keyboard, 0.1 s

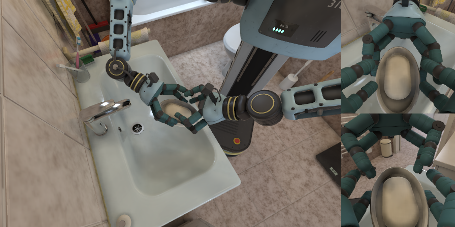R 29 481 254, 83 30 -47, -49 0 -87, 94, tips 19 -62 131, 19 49 132, -19 46 132, -19 -46 131. L 42 460 249, -77 56 31, 37 1 93, 59, tips 19 38 120, 19 -38 120, -19 -38 120, -19 39 121. Camera 651, 0 89 45, 100 -1 0

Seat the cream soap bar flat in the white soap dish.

R> x1 L> d4 r2 s1
